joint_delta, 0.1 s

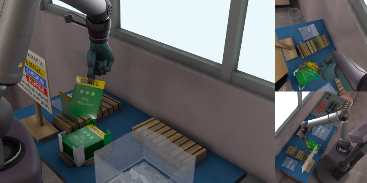R joints 6 24 43 101 -14 58 -3, 394 212 222, -43 -34 -84, 58 62 -54, 0, tips 15 39 124, 16 54 126, 6 45 64, -10 42 58, -22 41 52. Torso joints 683. Base. Camera 51 -711 707, 43 77 -48, 87 -49 1

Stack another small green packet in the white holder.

R469465462525487497633500t501507498i501494497m500500500r500500500l500500500 B500500500
